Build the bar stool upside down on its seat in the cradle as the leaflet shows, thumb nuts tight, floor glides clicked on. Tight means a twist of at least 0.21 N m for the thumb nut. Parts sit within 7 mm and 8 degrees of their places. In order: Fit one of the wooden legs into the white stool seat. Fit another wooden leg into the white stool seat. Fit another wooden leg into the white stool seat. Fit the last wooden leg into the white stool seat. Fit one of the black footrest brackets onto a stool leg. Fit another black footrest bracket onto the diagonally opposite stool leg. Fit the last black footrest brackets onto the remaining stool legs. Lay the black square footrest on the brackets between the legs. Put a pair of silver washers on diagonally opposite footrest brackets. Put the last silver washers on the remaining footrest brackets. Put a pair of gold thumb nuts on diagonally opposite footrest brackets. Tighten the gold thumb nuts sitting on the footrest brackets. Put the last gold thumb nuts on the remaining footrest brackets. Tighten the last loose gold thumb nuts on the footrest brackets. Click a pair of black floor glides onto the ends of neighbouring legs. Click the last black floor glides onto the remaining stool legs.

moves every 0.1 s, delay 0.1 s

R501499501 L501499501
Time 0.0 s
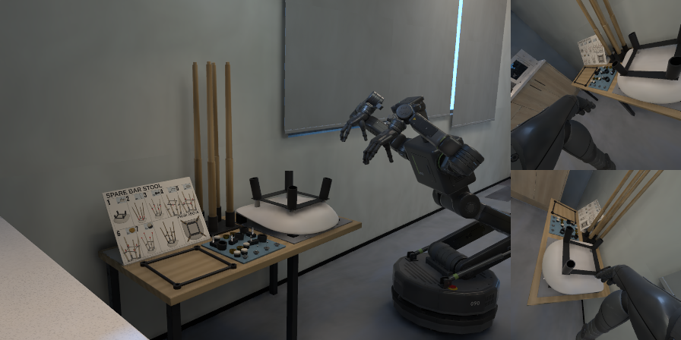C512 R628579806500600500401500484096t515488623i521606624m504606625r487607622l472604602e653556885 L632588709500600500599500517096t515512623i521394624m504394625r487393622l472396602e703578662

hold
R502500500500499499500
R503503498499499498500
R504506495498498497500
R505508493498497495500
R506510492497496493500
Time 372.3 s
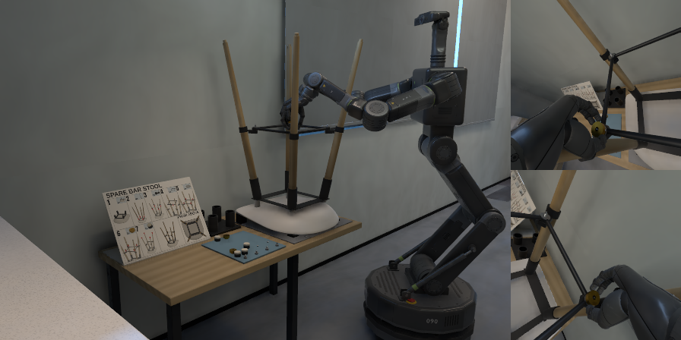C512 R547556824501600504402500520028t515528624i525570626m506571625r491540563l479540557e638534846 L544555738500600497600499490026t517472624i523431625m506430625r491460564l479460557e620539685

R500499500499444499500t500498500m500498500r500500501l500500501 L500498500499445502500
R500498499499454499500t500500501i499495500m501496500r499500503l500499503e496487500 L501498499499454502500t498500501i500502501m501503501r499500502l500501503
R501497498499474500500m501496501 L502498499499474501500
R501498499499500501500t500501500i499498500m500499500 L502499499499499500500t498501500i500499500m501500500l500500502e499496500
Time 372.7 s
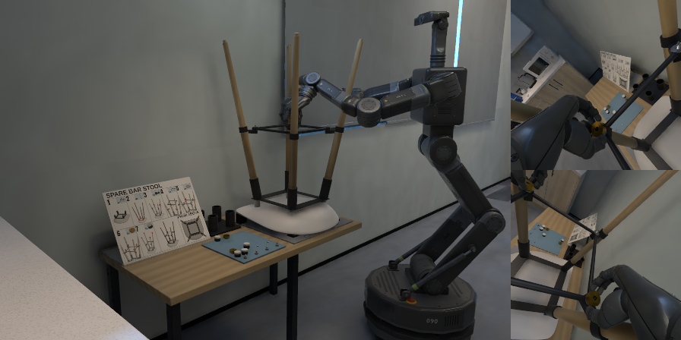C512 R547556824501600504412503453027t515527624i524568626m506569625r490540565l478539559e639531851 L544555738500600497583501556026t516472624i523432625m506430626r490460565l479461559e617536699

R502499499500528501500t501510497i499495498m500496498r500501498l501500499e503512499 L502499499500527499500t500491498i500503499m499504498r500500499l500500499
R502499499500547502500t501512497i499494498m500495498r500500497l501500497 L502499498500547498500t501481494i499508497m499509496r500500497l501500497
R502498498500556502500t501508498r500500497 L502499498500556498500t502477492i499511497m499511496
R501498499500558502500t502511497i499493498m500493498r500500497l501500497 L501499499501558498500t500481493r500500497l501499497
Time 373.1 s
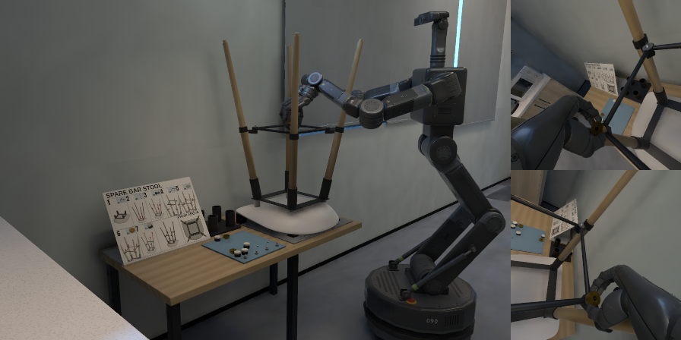C512 R547556824501600503400501493023t515530624i524567625m506568625r490540564l479539557e640534851 L544555738501600496598500517020t517468623i523434624m506432625r490460564l479461558e618537693

R500498499501558502500t502514496i499491498m499491497r500500497 L500499499501559498500t500480493m500512496r500500497
R500498500501550502500t502515496r500500497l501501498e484489468 L500498500501550499500t499481494l500500498
R501497500501530502500t502514496i499492498r500500497l500500498 L500498500502530500500t499483494i499508498m500510497r500500497l500500498
Rt502512497i499493499m500493498l500500498 Lt498485495i499506499m500508498l500500498
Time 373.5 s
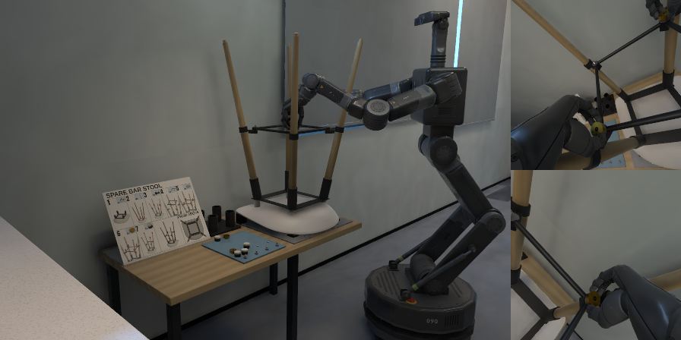C512 R547556824500600503421498561022t514530624i524566625m506567625r490540560l479540554e635533841 L544555737500600496585497448019t517469624i523435624m506433624r490460561l479460555e620537683

Rt502510498i499494499m500494498r500501497l500501498 Lt498487496i499504499m500506498r500499497l500499498
Rt502509498i499495498m500495498 Lt497489496i499503499m501505498l500499498
Rt501506499i499497499m500496499 Lt498492498m501504499
Rt500503499i500499499m500498499r500500501 Lt499496499i500501500m500502500r500500501l500501500
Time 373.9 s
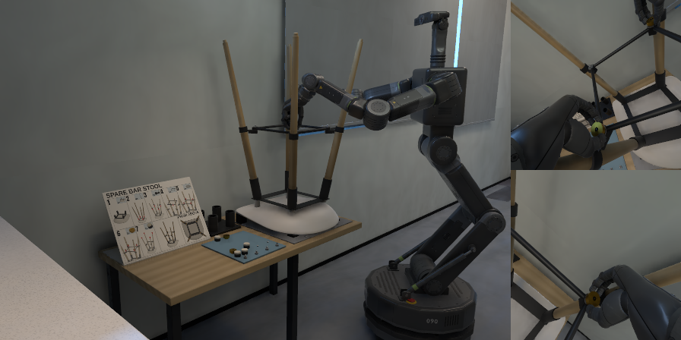C512 R547556824500600504423498564022t515529624i524566625m506567625r490541557l479540552e634532840 L544555737500600497583498444021t516469624i523435625m506432625r490459558l478459552e621537682

R501499501500498500500t500500499i500500501m500501500r500499501l500499501 L501499501500498500500t501500500i501500500m499500500r500501501l500501501
R501499501500481499500t500499500i500501501m500501500 L501499501499481501500t501500500i500499500m499499500
R501499501500460498500t500499500i500502500m500502500 L501499500499460501500t501501500i500498500m500498500
R502499501499447498500t500498500i500502499m500502500 L502499501499447502500t500502500i500497500m500498500
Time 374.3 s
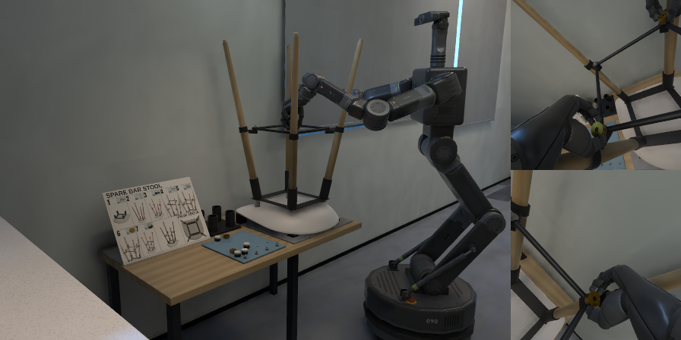C512 R547556824501600504414498550026t515528624i524567626m506569626r490540558l479540553e635532841 L544555737500600497591498459024t516471624i524434625m505431625r490460559l478460553e621538682

R502499502499443498500t500498500i500503500m500503500 L502499502499443502500m500498500
R502499501499443498500t500498500i500502500m500501500 L501498501500443503500i500499500e491493536
R501499500499445499500i499499500m500499500r500500504l500500503e500488507 L500498500500445503500t499501500i500499501m501500500r500500502l501500502
R500498499499459500500t500504501i499494500m500495500r500501508l500500507 L501498499499459502500t499498501i500503501m501505500r500499507l501501507
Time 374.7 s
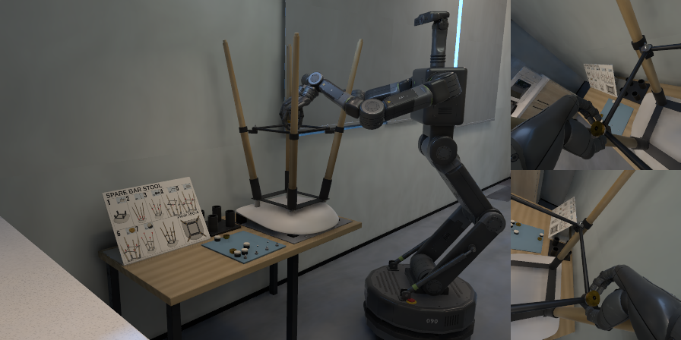C512 R547556824501600504403502476030t515526624i524570626m506571626r490540559l478539553e640533851 L544555738500600497594501535028t516473624i524431625m505428625r490460559l478460553e619538692

R500498499499480501500m500495500 Li500504500
Rt500501500i500498500m500497500 Lt499500500i500501500m500501500
R503499498500501500500t501507497i500496498m500498498r500500499l501500500 L502499499500501499500t500491497i499504499m500504498r499500500l500499500
R502499499500514500500t502515495i499493497m500495497r500500497l501500497 L502499499500514499500t502481493i499509497m499509496r500500497l501500497
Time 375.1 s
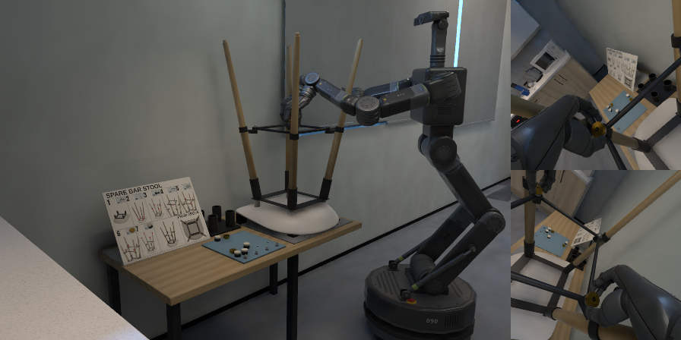C512 R547556824500600504413502451025t515527625i523566626m506566626r490541566l478539560e639530851 L544555738500600496581502558026t515472625i524432626m506430626r490459565l479461560e617535701

R502499499500533501500t502514496 L501499499500533499500t502479493i498511497m499511496l501500497
R501498499500548502500t503518495i499491498m500493498r500500497l501500497e501504500 L501499499500548498500t502482494m500510496r500500497l501500497
R501498498500555502500t504522493i498488497m500491497r500500497l500500498 L501498499501555498500t500482494i498510497m501511496r500500497l501500497
R501498498500557502500t504525491i498486496m499489496l500500498 L501499499501558498500t500478491i499512496m500512495
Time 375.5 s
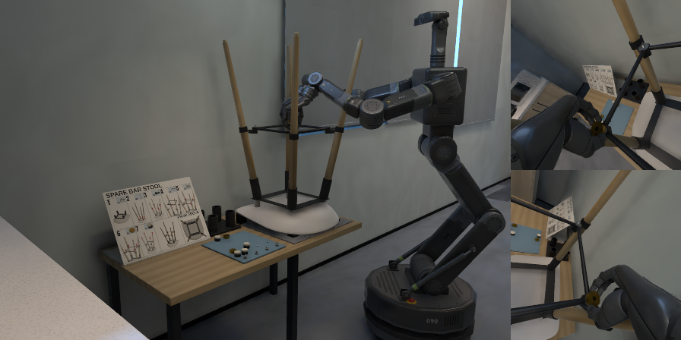C512 R547556824500600503400501497021t514530624i524566625m506566624r490540562l479539556e640532852 L544555738501600495599500514021t517469623i523434625m505432625r490460562l479461556e619537692

R501498499500559502500t504525490i498485495m499488495r500500497l500500498 L501499500501559498500t500475490i499513496m500513495r500500497l500500498
R501498499501546502500t503513496i499492498m500494498r500500499l500500499 L501498500501546499500t500487496i499506498m500507498r500500499
R501498500501523501500t501499500i500501500m501500500r500500501l500500501 L501498500502523500500t500501500i499499500m501500500r500500501l500500501
Rt502499500m501501500 L501498501501506500500t500501500i499497500m500499500
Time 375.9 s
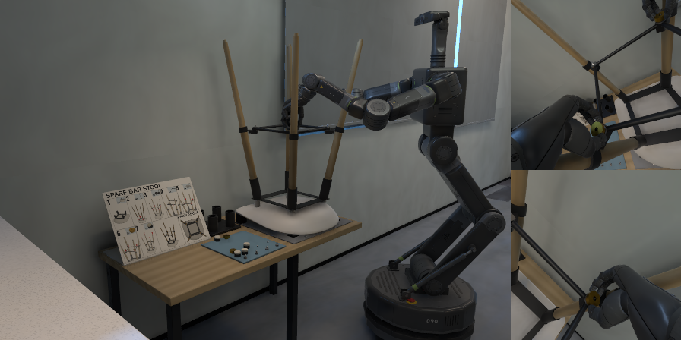C512 R547556824500600504421498562021t512530623i524566625m506566625r491540560l479539554e635531842 L544555737500600496584498446020t518469624i524435625m506432624r490460559l479461554e621537682

Rt502498500i500502500m500501500 L501498501500499500500t499502500i500497500m500498500
R502498500500488499500t502498500i500502500m500502500 L501498501499487501500t499502500i500497500m500497500
R501499500500467498500t501498500i500503500m500502500 L501499500500467501500
R501500501500451498500e514504531 L502500500500451501500m500500501e496501514
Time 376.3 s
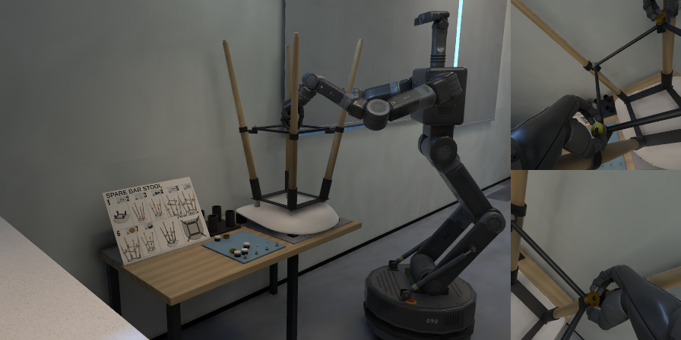C512 R547555824500600504416498554027t514527624i524569625m507569625r491540561l479539556e635531842 L544555737500600496590498455027t517472624i523432625m506429625r490460561l479461555e621537682

R502499501499444498500m500501499 L502499501500444502500m500502500
R502498501499443498500 L501498502499443503500
R501498501499445499500t501498500m499500500r500500502l500500502e502492508 L501498501499445502500t499502501r500500502l500500502
R500498500499455500500t501502501i499495500m500497501r499500505l500500504 L501499500499454502500t498498501i501502501m501504501r500500505l500500505
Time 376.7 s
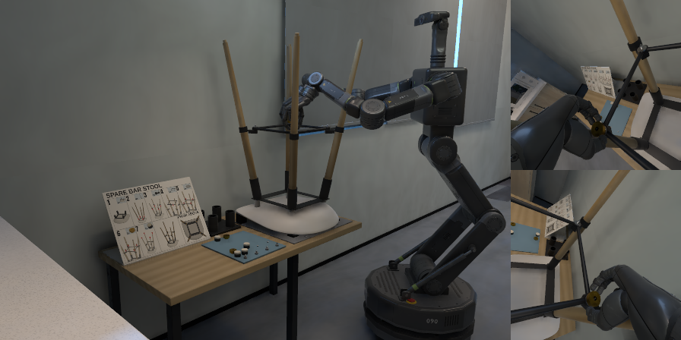C512 R547556824501600504402502480029t514526624i524571626m507570624r491540561l479539556e640532852 L544555738500600497595501530027t517473624i523431625m506430625r490460561l479461555e619537691

R500498499499474500500i499494500m500497501 L501498499499474501500m500500501l500500504
R501498498499491500500i500494500m500496501 L502499499i500504501m500499500
R502498499t501503499i500498499m500499499 L502499498499500500500t500497499i500501500m500504499
R502498499500510501500t502515496i499493498m500494498r500500498l501500498 L502499499500509500500t501486496i499506498m500509497r500500498l500500498
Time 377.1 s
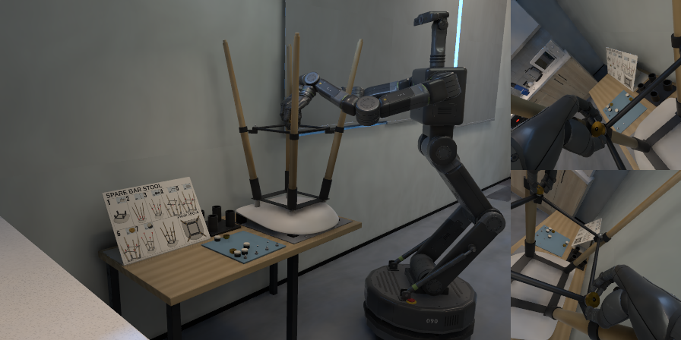C512 R547556824500600504413502450025t515527625i524566626m506567626r490540566l478539559e639529852 L544555738500600497581502558025t515472625i524433626m506430626r490460566l479461559e617535701

R502499500500529501500t503525491i498489496m499490495r500500497e503511500 L501499499500529499500t501480493i499509497m500512496r500500497l501500497
R502499499500547501500t503525491i498488496m499488495l501500497 L501499499500547498500t501482494m500510496
R501498499500555502500i498486496m500488496r500500497 L502499499500555498500t501482494i499509497m500511496r500500497l501499497
R500498499501557502500t505517495i498489497m500490497r500500497l501500498 L502499499501557498500t501480493i498510497m499512496r500500497e507501465
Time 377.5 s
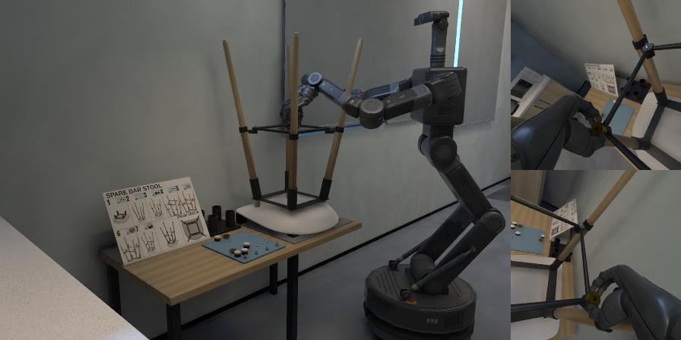C512 R547556824501600503400501493021t512531623i524566625m506566625r490540563l479540557e640532852 L544555738500600496599500517021t516469624i524434625m506432625r490460563l479461557e618537693

R500498500500558502500t507517495i498489497r500500497l500500498 L501499499501558498500t501477492i498510497m499513496r500500497l500500498
R501498500500550502500t506511497i498494498m500494498r500500499l500500499e484488470 L500498500501550498500t500486496i499506499m500507498r500500499l500500499
R501498500501529501500t502502500i500499500m500499500r500500501l500500501 L500498500501529499500t500498500i500501500m501501500r500500501l500500501
Rt503499500i500502500m500501500 L501499501501509500500t500501500i501499500m501498500r500500502
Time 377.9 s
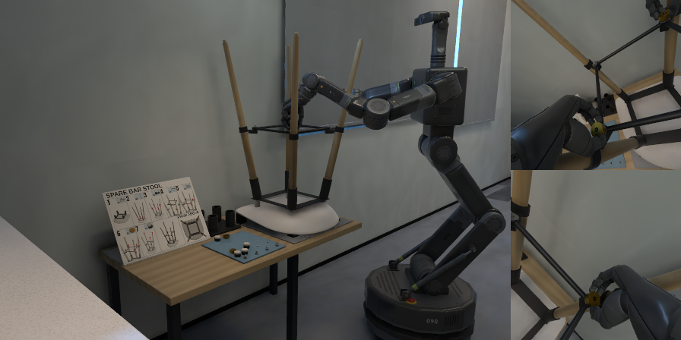C512 R547556824500600503421498561020t507531623i524565625m507566625r490540561l479540555e635531843 L544555737500600496585497448022t517470624i524435625m506433625r491460560l479460554e620536682

R502498500500501500500t504498500i500503500m500502500 Li500498500m501498500
R502498500500491500500t504498500i500503500m500502499r500500501 L502499501500491501500t500500499i500497500m500497500
R501499500500471499500t502498500i500503500m500502499 L501499500500471501500t500501500m500497500
R501499501500454498500t501498500m500502500 L501499501500454501500t500501500i500499500
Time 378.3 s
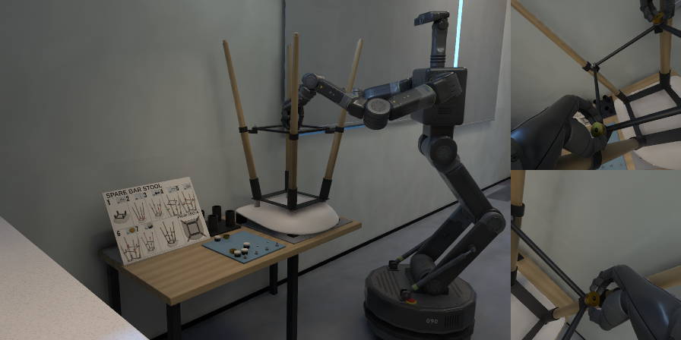C512 R547556824500600504417498556026t510527623i525568625m507569625r490540562l479540556e635530842 L544555737500600496588498453027t517472624i524432625m506430625r491460562l479460556e621537681

R502499502499445498500 L501498502500445502500t499503500m500501500r500500501l500500501
R502499502499443498500t502498500m500500501r500500502l500500502 L501498502499443503500t499503500i500499500r500500502l500500502
R501499501499445499500t503498501i499500500e503492511 L501498501499445503500m500501500l500501502
R501498500499451499500t503498501r500500502 L501498500499451502500r500500502l500500502
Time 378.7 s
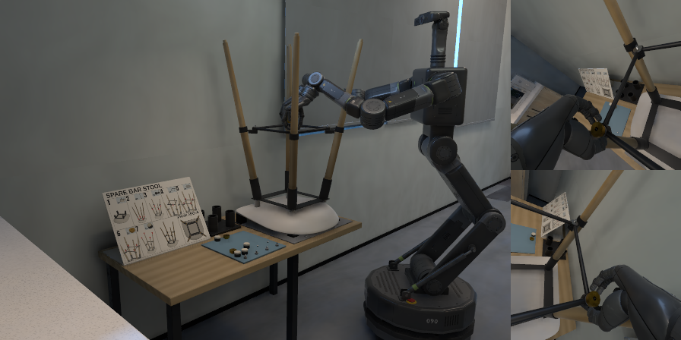C512 R547556824501600504401502485030t512525623i525570625m507571625r490540564l478540557e640532852 L544556738500600497597501525030t516475624i524431625m506429625r491460563l479460557e619537690

R500497499499468500500r500500502l500500501 L501498499499468501500
R501498498 L502498499499487500500l500500501
Rt501499500l501500501
Rt501502500i500498500m500496499 L502498498t499497500i500502500r499500501l500500501
